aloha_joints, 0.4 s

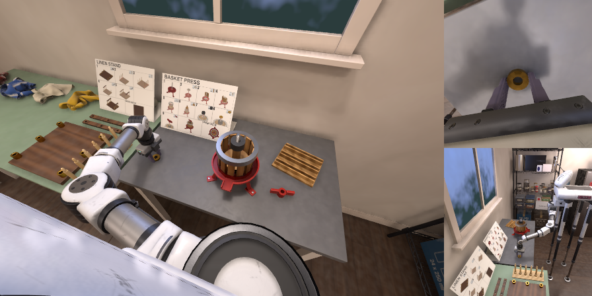R joints -87 82 102 65 92 75 116, 606 510 14, 0 0 -100, 100 -9 0, 39. Torso joints 685. Base. Camera 242 25 692, 60 21 -77, 33 -94 0
[-1.519, 1.435, 1.789, 1.136, 1.603, 1.317, 2.021, 0.35, 0.685, 0.000, 0.000, 0.000]

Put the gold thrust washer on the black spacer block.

[-1.559, 1.492, 1.770, 1.266, 1.586, 1.357, 1.940, 0.23, 0.685, 0.000, 0.000, 0.000]
